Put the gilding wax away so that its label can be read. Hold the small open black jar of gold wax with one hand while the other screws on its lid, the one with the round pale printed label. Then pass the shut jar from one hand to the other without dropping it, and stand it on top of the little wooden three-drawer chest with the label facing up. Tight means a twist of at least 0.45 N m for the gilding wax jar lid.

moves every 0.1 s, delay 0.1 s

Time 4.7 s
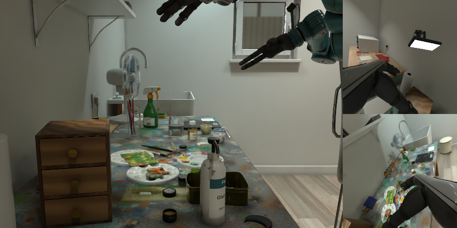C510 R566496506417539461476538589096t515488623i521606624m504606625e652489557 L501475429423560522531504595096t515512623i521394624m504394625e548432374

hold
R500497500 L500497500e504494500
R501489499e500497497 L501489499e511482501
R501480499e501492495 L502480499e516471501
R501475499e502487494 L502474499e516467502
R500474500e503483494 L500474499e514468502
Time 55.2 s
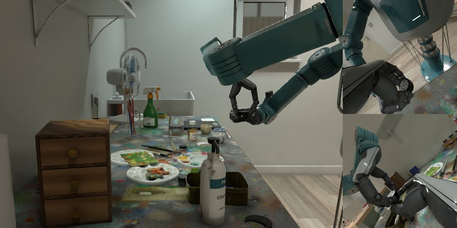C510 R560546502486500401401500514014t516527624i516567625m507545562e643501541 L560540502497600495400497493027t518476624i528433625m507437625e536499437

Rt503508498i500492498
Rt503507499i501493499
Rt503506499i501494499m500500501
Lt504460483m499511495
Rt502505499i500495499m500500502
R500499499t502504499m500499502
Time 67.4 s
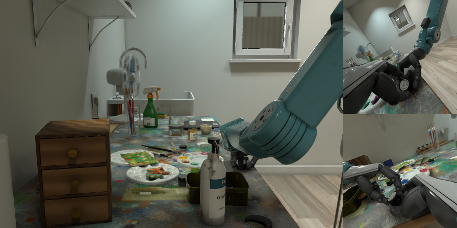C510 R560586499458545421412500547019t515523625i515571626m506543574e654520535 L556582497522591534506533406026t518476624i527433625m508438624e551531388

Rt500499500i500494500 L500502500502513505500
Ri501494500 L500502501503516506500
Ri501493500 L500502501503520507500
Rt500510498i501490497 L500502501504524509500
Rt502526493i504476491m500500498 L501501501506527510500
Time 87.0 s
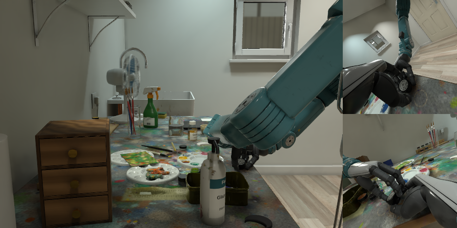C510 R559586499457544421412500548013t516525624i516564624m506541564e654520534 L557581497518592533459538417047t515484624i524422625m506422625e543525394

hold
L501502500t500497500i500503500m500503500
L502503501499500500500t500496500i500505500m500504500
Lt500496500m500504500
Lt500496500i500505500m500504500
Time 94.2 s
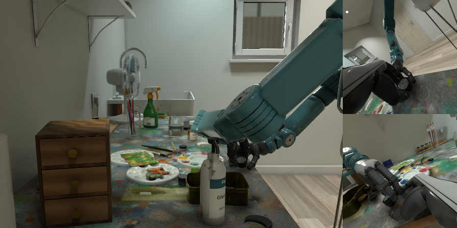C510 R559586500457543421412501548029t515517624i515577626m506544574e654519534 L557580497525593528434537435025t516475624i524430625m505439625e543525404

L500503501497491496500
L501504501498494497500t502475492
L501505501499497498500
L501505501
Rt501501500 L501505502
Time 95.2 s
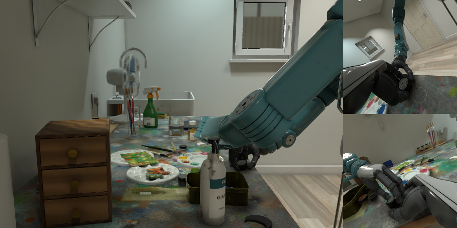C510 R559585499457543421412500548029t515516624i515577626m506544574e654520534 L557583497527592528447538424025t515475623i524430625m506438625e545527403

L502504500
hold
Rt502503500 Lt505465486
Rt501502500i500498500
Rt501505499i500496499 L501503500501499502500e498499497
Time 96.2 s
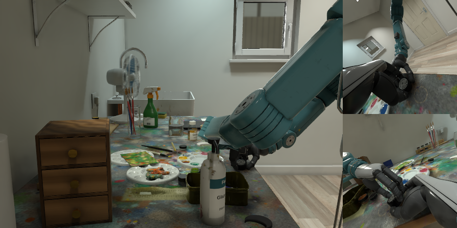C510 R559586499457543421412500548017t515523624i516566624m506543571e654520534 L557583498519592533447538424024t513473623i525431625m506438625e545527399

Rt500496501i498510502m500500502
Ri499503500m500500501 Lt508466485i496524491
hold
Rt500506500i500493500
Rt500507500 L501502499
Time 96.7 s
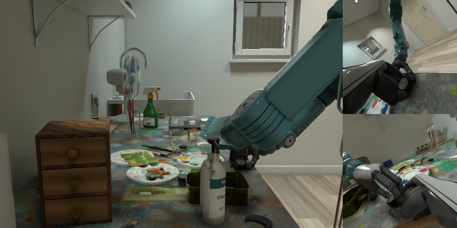C510 R559586500457543421412500548026t515518625i515575626m506543574e654520534 L557583498518592533447538424024t514473623i525430625m506438625e545527399

Rt500503500i500493500
Rt500500499i500492499
Ri500492499
Ri501493500
Rt501514498i502489497m500500499
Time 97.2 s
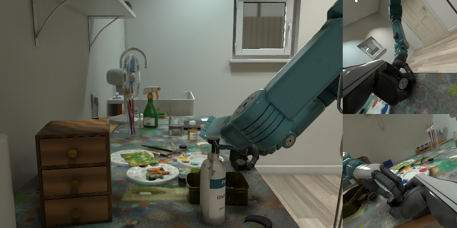C510 R559586500457543421412500548020t515520624i515566626m506543574e654520534 L557583498518592534447538424024t515473623i525430625m506438625e545527399

Rt503530492i505476490m500500497
Rt505543483i507464480
Rt505543482i506463480m500500497
Rt505543482i505463480m500500497
Rt505542482m500500497
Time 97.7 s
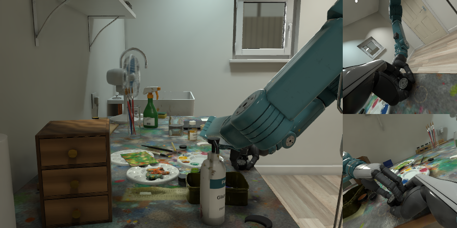C510 R559586499457543421412500548016t515523624i516563625m506543571e654520534 L557583498518592534447538424024t515473623i525430625m506438625e545527399

Rt505541483i507464481m500500497
Rt505540484i507466482m500500497
Rt505542482i507464480m500500497
Rm499496498
Rm499497498
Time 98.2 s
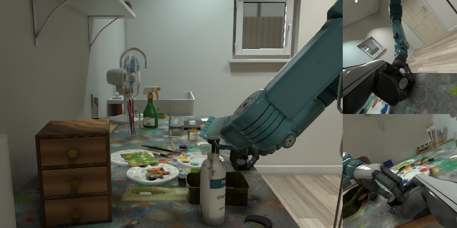C510 R559586499457543421412500548016t515523624i516563625m506543566e654520534 L557583498518592534447538424024t515473623i525430625m506438625e545527399

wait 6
Lt506467487i496526491
hold
hold
R500501501 L500501499501507503500
L501501499503514505500
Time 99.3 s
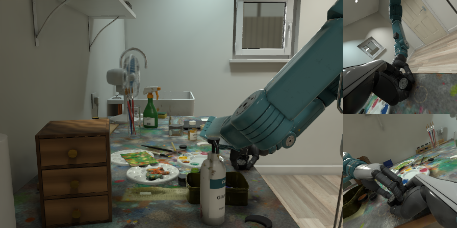C510 R559586499457543421412500548014t515523624i516563625m505540564e654520534 L557583498518592534446538425024t515473623i524430625m506438625e545527399

L501501500504520507500
L501501500504524509500
R500501502 L502501500504526510500
L502501499504526510500t500466486i497526490m500510495
L502501499504525509500
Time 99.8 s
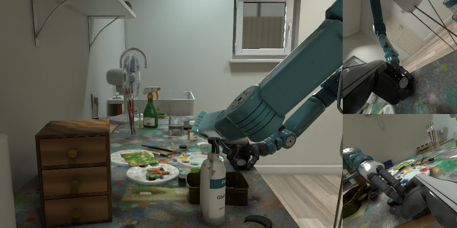C510 R559586499457543421412500548014t515522625i516562624m505540564e654520534 L558583499518592534417533454024t522474623i523429625m505442624e544526408

L502501499504522507500t495466486m500508496
L502502498502514505500
Lt495463484i501530489m500510497
hold
Lt494463484i500531489
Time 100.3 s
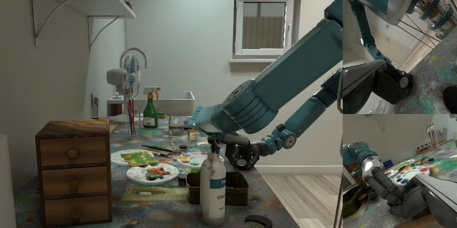C510 R559586499456543421412500548015t516521625i516561624m505540564e654521534 L558582499518592534406526477021t521472623i522429625m505444624e543523416

hold
L500503497499497498500t499481494i497516496m500501499
L500504496497491496500t502501500i498500500m500496502
L500504496496486495500t503502500i498499500m500494502e499503484
L500503496496483494500t504503500i499499499m500495501
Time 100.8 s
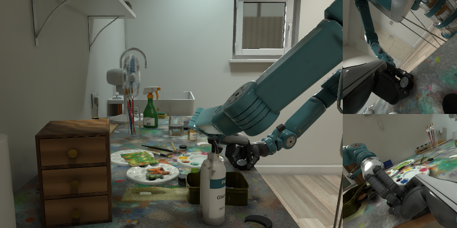C510 R559586499456543421413500548015t517520625i516561624m505540564e654521534 L558582499518593534412530464021t517472623i524426626m505447624e543524413

L500502496496482493500t503503500i499499500m500495501
L500501495496481492500t502503500i499499500m500495501
L501501495496481493500t500508501i500493500m500484501
L502500495496481493500t497508501i500492500m501478501
L504499496496481493500t496506501i500494500m502478500
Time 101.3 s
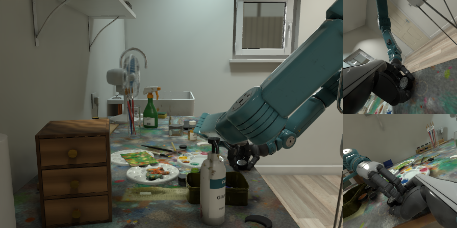C510 R559586499457543421412500548015t516521625i516561624m505540564e654520534 L557583498518593533430536438035t519478624i524421626m505434625e544526404

L502499496497481493500i500499500m502485499
L502499497497481493500t498503501i500503500m501498500
L502499498497481493500i500504500m500505501e499497485
L502500499497482493500t499501500i500504500m499507501
L501501500497484494500i500504500
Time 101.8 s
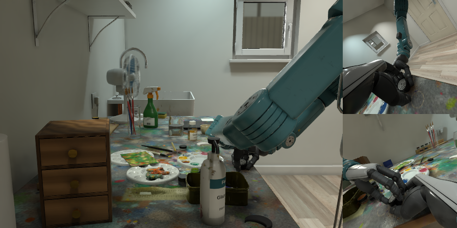C510 R559586500457543421412500548014t515522624i516561624m505540564e654520534 L559582496518593533463538415046t514483625i523421626m507422625e544526393

L501500500498489496500m500502500
hold
Lt501500500
hold
hold
L501500502t500495500i500506500m500505500
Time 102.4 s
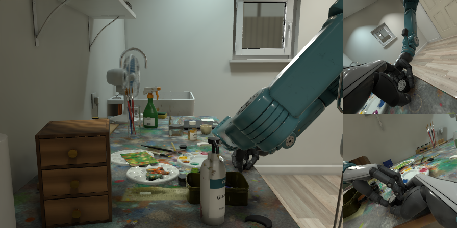C510 R559586500457543421412500548014t515522624i516561624m505540564e654520534 L559582496518593533473537411044t515483624i523424626m507424625e544526391

L502501504
L501501504t500495500i500506500m500505500
Lt500496500i500501500m500505500
Lt500496500m500505500
Lt501493499i500506499m500503499
Lt502477494i499514497m499510496
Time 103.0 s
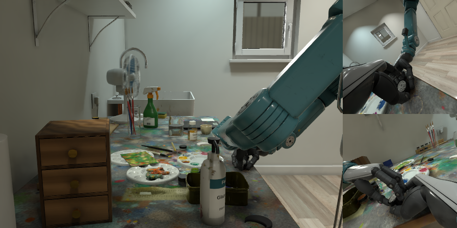C510 R559586500457543421412500548014t515522624i516562624m505540564e654520534 L559582497518593533473537411033t515478625i524429626m507430626e544526393

Lt504463485i498520493m499518492
Lt504460482i497521492m499519491
Lt504459482i497523492m499521491
hold
Lm500520492
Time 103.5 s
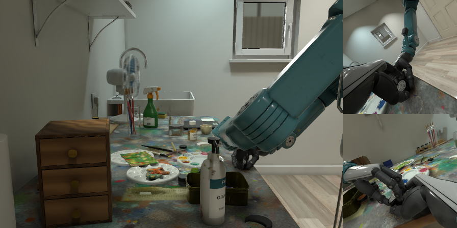C510 R559586500457543421412500548014t515522624i516561624m505540564e654520534 L559582497518593533473537411028t516475624i524431625m505431625e544526393

L501499500500500500500
hold
hold
L500500500
hold
hold
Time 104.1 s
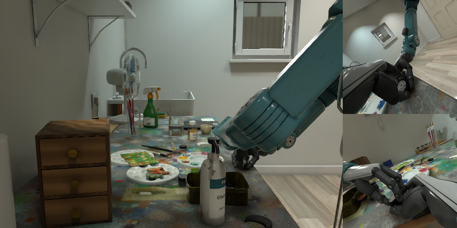C510 R559586500456543421412500548014t515522624i516561624m505540564e654520534 L559582497518593533474537411028t516475624i525432625m506432625e544526393

Rt503533488i504473487
Rt501512498i502490497
Rt500499500i499500500
Rt500499500i499501500 L500500499
Rt500499500i499501500 L498500498501500499500
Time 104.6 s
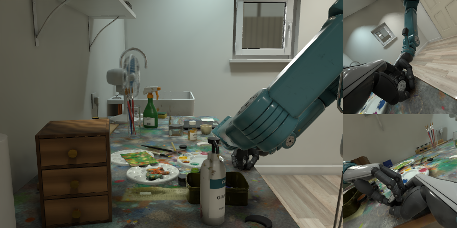C510 R559586500456543421412500548017t516520625i516563625m505540564e654520534 L559582497518593533473537411028t515475624i526432625m506432625e544526393

Rt500499500i500502500 L496500497502500499500
Rt500496499i500506500m500500502 L496500497503500499500
Rt499497499i499509500m501501505 L497500497
Rt499500500i499510500m501502507 L498500498501500499500
Ri499504500m501502507
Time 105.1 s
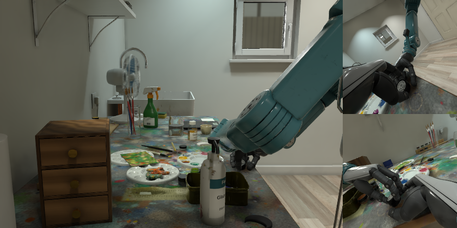C510 R559586500457543421412500548026t516517624i515573625m506541569e654520534 L558582496520591536474541412028t513475624i526433625m506431625e545527391

Rt500503500m500502505
Rt500506500i501496500 Lt508459482
Rt500512498i501490499m500501498
Rt501522495i502479495m500500497
Rt503533488i504468488m500500497
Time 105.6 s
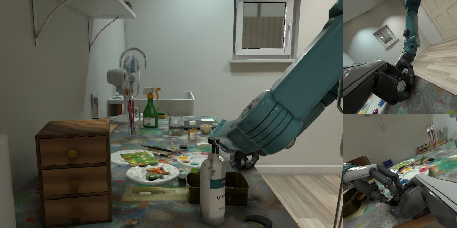C510 R559586499457543421412500548017t516524624i516568624m506543572e654520534 L558582496520591537474541412028t514475624i526433625m506431625e546527391

Rt504537485i505466485m500500497 L501501500
R499499500t504538484i505465484m500500497
Rm500500497
R500500500m500500497 L500500500
Rt505538483m500500497
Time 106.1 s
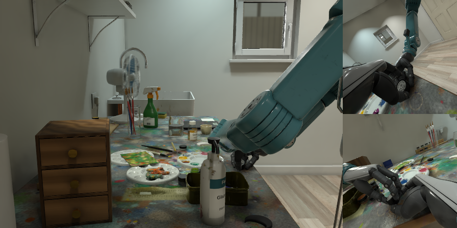C510 R559586500457543421412500548013t515526624i515565624m506543567e654520534 L558582496520591537474541412028t514475624i526433625m506432625e546527391

R500501500
Rm500501498
Lt508459481i495522492
Rt502526491i504477491
Rt500506499i501494499m500499501
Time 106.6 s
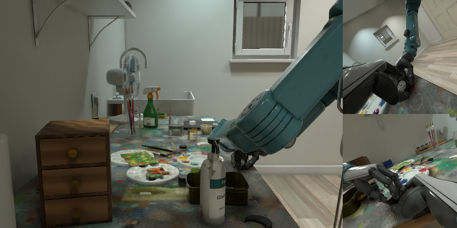C510 R559586500457543421412500548013t516527623i515565624m506544564e654520534 L558582496520591536474541412028t515475624i524432625m506432625e545527391

Rt500499500i500501500
Rt498491502i498512503
Rt499493501i499510502
Rt499495500i499508501
Rt499492500i499510501m500500502 Lt505459481m500518493
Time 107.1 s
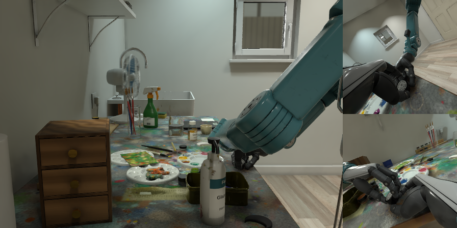C510 R560586500457543421412500548013t516525624i516564624m506543565e654520534 L558582496520591537474541412028t517475624i524432625m506432624e545527390

Rt499493500i500513501m500500505
Rt499495501i500512502m500500506
Ri500509501m500500506
Rt499500501i500500501m500501505
Rt500507499i500494499m500501502 Lt503459481
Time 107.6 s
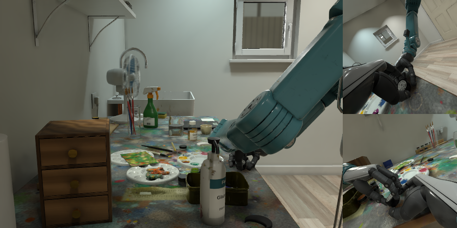C510 R559586500457543421412500548028t516518624i515579625m506543572e654520534 L558582496520591536474541412028t518475624i524432625m507432625e546527391

R500501499t500517497i501484497m500501498
Rt501525493i502476494m500500497
R499500499t501519495i502483496m500500497
Rt500512498i501491499m500500497
Rt499502500i500502501m500500497
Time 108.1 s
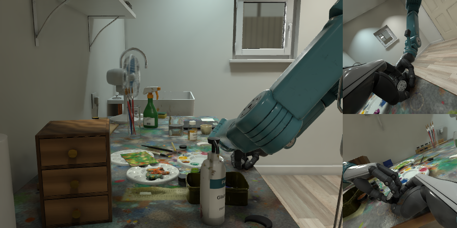C510 R559587499457543421412501548007t517530623i516561623m507544570e654520533 L557581496520591537474541412028t515475624i524432625m507431625e545526391

Rt498493502i499512503m500500497
Ri499511502
Rm500500501
Rt499497500m500500502
Rt499497500i499503500m500500504
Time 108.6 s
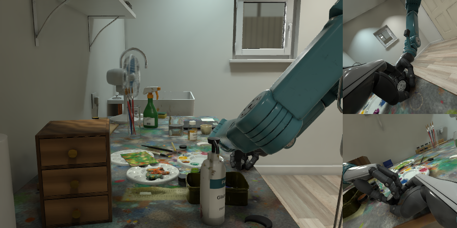C510 R559586499457543421412500548019t516524624i516572625m507544568e654520534 L558582496520591537474541412028t515475624i524432625m507431625e545527390

R500500500t499496500i499503500m500500505
Rt499496500m500500505
R500500500t499496500i500503500
hold
Rt499497500
hold
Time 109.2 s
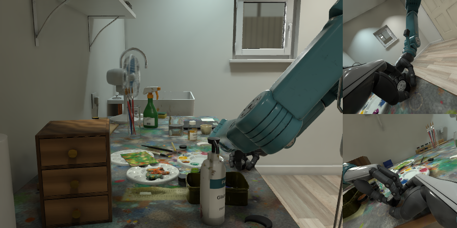C510 R559586499457543421412500548027t515518624i515576625m507544574e654520534 L558582496520591536474541412028t515475624i524432625m507431625e545527391

Ri500499500
hold
hold
L500501500
L500502500
Rt499500500
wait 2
R500500499t500505500i500496500
R499499499
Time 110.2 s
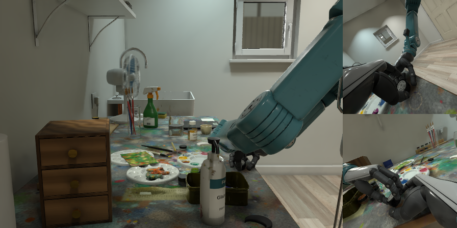C510 R559586499457543421412500548026t515518624i515575625m507544574e654520534 L558582496520591536474541412028t515475624i524432625m507431625e546527391

Rt500505500i500496500
Rt500504500i500496500
Rt500499500i500496500
R500500500i500496500
Rt500501500i499500500
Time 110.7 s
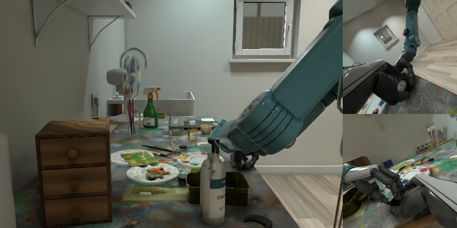C510 R559586499457543421412500548020t515522624i515569625m507544574e654520534 L558582496520591536474541412028t515475624i524432625m507431625e546527391

Rt500506499i500497499m500500499
Rt501509499i501494499m500500497
Rt500506499i501495499
Rt501506499i501495499m500500497
Ri501494499m500500497
Rm500500497
Rt500503499i500497499m500500499 Lt507459481i496523492
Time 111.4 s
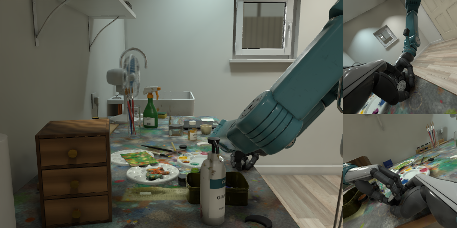C510 R559586499457543421412500548017t515524624i515568625m507544570e654520534 L558582496520591536474541412028t515475624i524432625m507431625e546527391

Rt499500500i499500500m500500502
R500500499501499502500t500499500i500501500
R500499499502499503500t500498500i500502500
R500500499502499503500
R500500500i500501500
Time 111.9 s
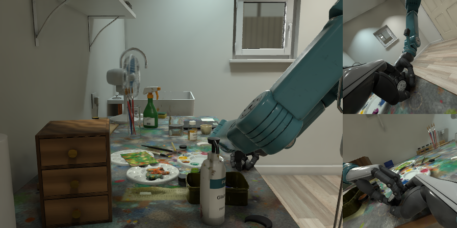C510 R559586499457543421412498547020t515522624i515570625m507544571e654520533 L558582496520591536474541412029t516475624i523431625m507431625e546527391

Ri500502500m500500501
hold
Ri500501500 Lt503465486i498520494m499516494
Rt500503500i500497500m499500503 Lt502470489i499517495m499513495
Rt500505500i500495500
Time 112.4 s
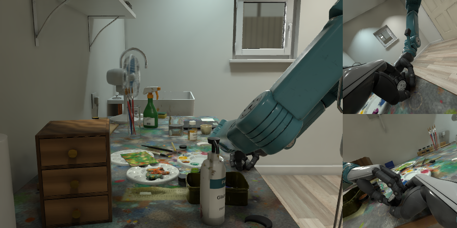C510 R559586499456543421412496547022t515521624i515572625m507544572e654521533 L558582496520591536474541412029t517475624i522431626m507431625e546527391

hold
Rt500499500i500495500
Rt500508498i501492498m500500499 Lt501470489i497519494m500514495
Rt502524493i503477492m500500497
Rt504539485i506466484 Lt501468488
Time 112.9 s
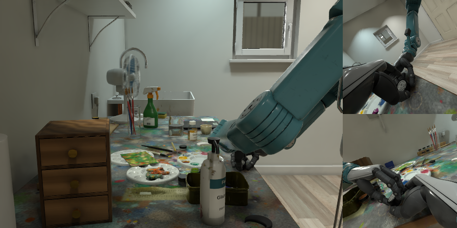C510 R559586499456543421412496547017t515523624i515567625m506544574e654521533 L558582496520591536474541412029t516475624i523431626m506431625e546527391

R500501500t505541482i507463482m500500497 Lt502467488m500515495
Rt504541482i507463482m500500497 Lt503467487i498520494m500516494
Rm500500497 Lt504466487
Rm500500497 Li497521493m500517493
Rm500500497 Lt504463485i497522493m499518493
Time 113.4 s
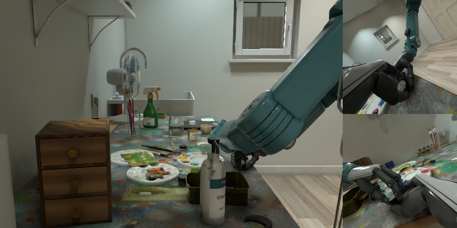C510 R559586499456543421412496547015t516525624i516566625m506544569e654521533 L558582496520591536474541412029t515475624i524431626m507431626e546527391

Lt505460482i496524491m499520491
Rm500500497
hold
Rm500500497 Li498524492
hold
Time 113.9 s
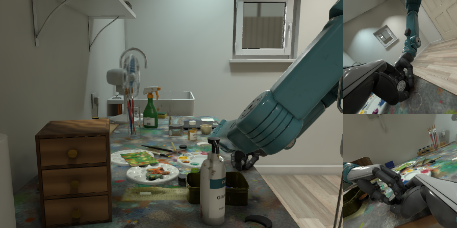C510 R559586499456543421412496547015t516525624i516566625m506544565e654521533 L558582496520591536474541412029t515475624i522431626m506431625e546527391

Rm500501498
hold
hold
Rm499496501
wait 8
R500501501 L500502500502507503500
R500502501 L499503500503515506500
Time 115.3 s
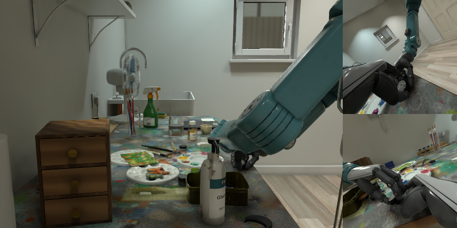C510 R559586499456543421412496547013t516525624i516566625m505541563e654521533 L558582496520591536474541412028t515475624i524431626m506431625e546527391

L498503501505521508500
R500502501 L498502501505525510500
L498502501506527511500i496526491
L499502501506528511500
L499502501506527511500t498461483m500518493
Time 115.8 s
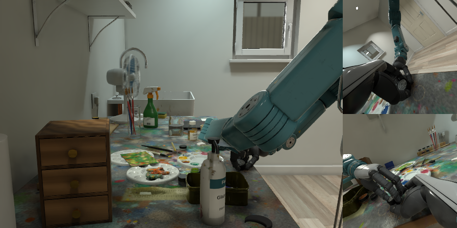C510 R559586499456543421412496547013t517525624i516565625m505541563e654521533 L557583496520591537436541435028t522474624i523429626m506433625e545527401

L499502501505525510500
L500502500503517507500t492461483m500515494
hold
Lt487462483
hold
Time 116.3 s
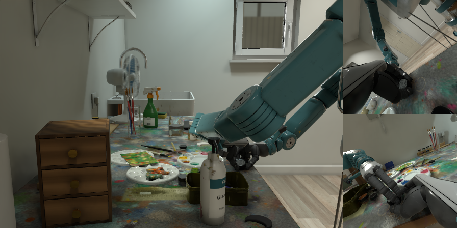C510 R559586499455543421412495547014t517524624i516564624m505541563e654521533 L557582497520591537416535458026t527473623i522429626m506435625e544526408

Lt486462483
L499503500501504502500
R500502501 L499503500503510504500t485462482
L499503501504516506500
L499503501504518508500t483462482
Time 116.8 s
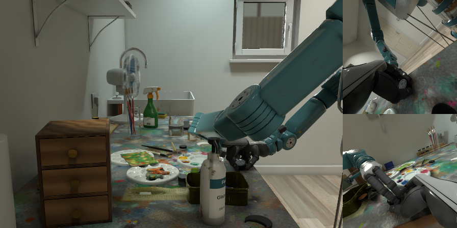C510 R559586499455543422412495548014t518524625i516564624m505541563e654521532 L557582497521591537412534466027t525473623i522429626m506434625e544525412

L500503501503515507500
L500503500502509504500
hold
Li500527492
R500501500
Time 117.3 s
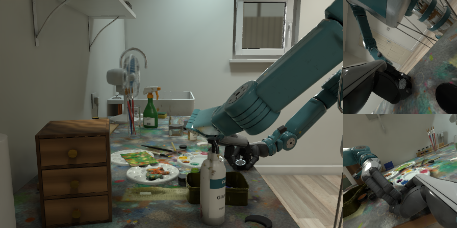C510 R559586499455543422413495548014t518523625i516564624m505541563e654522532 L557582498520591537407529480027t524473623i521428626m506434625e544524415

L499503499500501501500t491470488i500520494m500512495
R500500500 L500502499499495499500t495490498i500507499m500504499
L500502498497489496500t500501500i499500500m500499500e499502486
R500499499 L500501497497485494500t499502500i499499500
R500499499 L501501496496483493500t499502500i499498500m500498500
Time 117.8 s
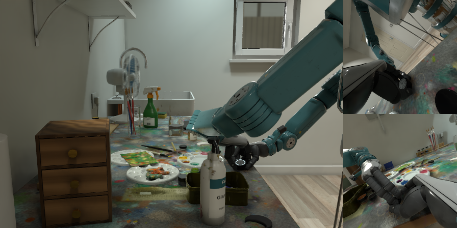C510 R559586499455543422413495548014t518524625i516564624m505541563e654521532 L557582498520591537410532470029t525474624i522427626m505433626e544524412

L502500496496483493500t499502500i500498500m500498500
R500499500 L501499497496482493500t498506500i500496499m501494499
L501497497497482492500t494511500i501493499m501489499
R500498500 L500495497497481492500t493508501i502496500m501489499
R500495500498500500500 L499490498496481493500t494505501i502500500m500494500
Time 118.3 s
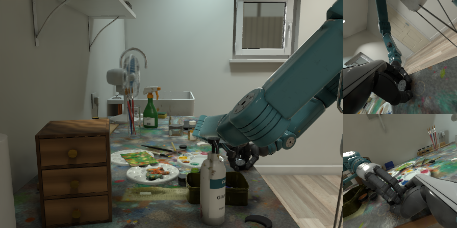C510 R559586499456543421412496547014t516524624i516565625m505541563e654521533 L557582496520591537429539442042t522481624i521422626m506426625e545527402

R500491500497500501500 L500486498496482493500t496501500m500499500e495494479
R500488500495500503500 L500482498496482492500m500502500e492491480
R500485500494500504500 L499480499497483493500i501501500
R500484500493500504500 L500479500498489496500
R500484501493499504500 L500481500
